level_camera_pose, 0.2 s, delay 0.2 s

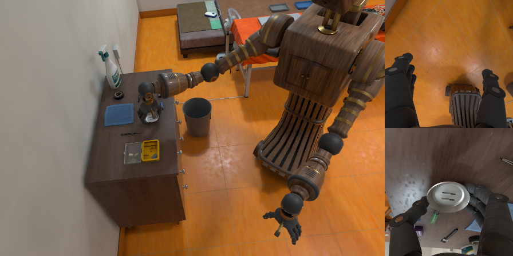R -294 1066 1003, -9 98 17, -89 0 -46, 69, tips 0 -45 145, 23 35 146, 0 42 146, -23 37 146. L 308 1194 433, 0 100 0, -77 0 64, 126, tips 0 76 145, 23 -74 147, 0 -74 147, -23 -74 147. Camera 1831, -5 76 65, 100 6 0
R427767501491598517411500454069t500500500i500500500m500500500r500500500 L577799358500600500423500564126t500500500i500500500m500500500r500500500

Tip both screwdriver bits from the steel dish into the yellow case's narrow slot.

R427759495493599512410499456051t500518498i500492499m500486498r500490499
